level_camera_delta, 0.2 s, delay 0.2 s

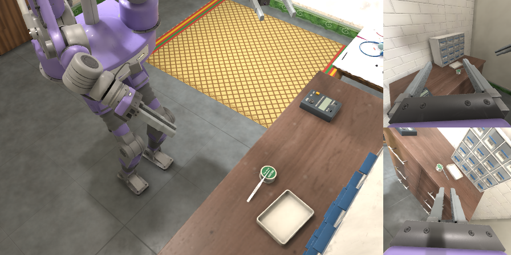R -54 616 489, 80 55 -24, -1 -39 -92, 15. L 236 509 817, 15 7 -99, -99 1 -15, 80. Camera 1569, 0 78 63, 100 0 0

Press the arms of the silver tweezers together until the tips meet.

R584542483479495527500 L500500500
